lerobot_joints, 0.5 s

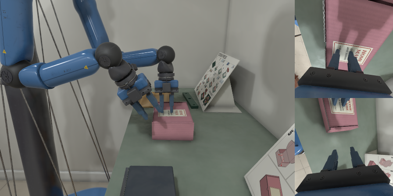R joints 9 -18 125 17 -78 78, 432 -206 152, 52 21 -83, 85 0 53, 40. L joints -26 15 85 8 -93 -63, 487 -20 88, 3 -17 -98, 100 0 3, 28. Torso joints 819. Base. Camera 464 -836 401, -7 95 -31, 100 7 -1
{"right_j1.pos": 9.1, "right_j2.pos": -17.6, "right_j3.pos": 125.0, "right_j4.pos": 17.4, "right_j5.pos": -77.9, "right_j6.pos": 78.0, "right_grip.pos": 43, "left_j1.pos": -26.3, "left_j2.pos": 14.7, "left_j3.pos": 84.6, "left_j4.pos": 8.1, "left_j5.pos": -93.4, "left_j6.pos": -62.8, "left_grip.pos": 30, "t1.pos": 819.4, "forward.pos": 0.0, "left.pos": 0.0, "turn_left.pos": 0.0}

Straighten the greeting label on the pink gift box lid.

{"right_j1.pos": 9.0, "right_j2.pos": -17.3, "right_j3.pos": 124.6, "right_j4.pos": 17.3, "right_j5.pos": -77.8, "right_j6.pos": 78.2, "right_grip.pos": 43, "left_j1.pos": -26.2, "left_j2.pos": 14.8, "left_j3.pos": 83.9, "left_j4.pos": 8.3, "left_j5.pos": -92.8, "left_j6.pos": -63.1, "left_grip.pos": 30, "t1.pos": 819.1, "forward.pos": -0.1, "left.pos": 0.0, "turn_left.pos": 0.0}
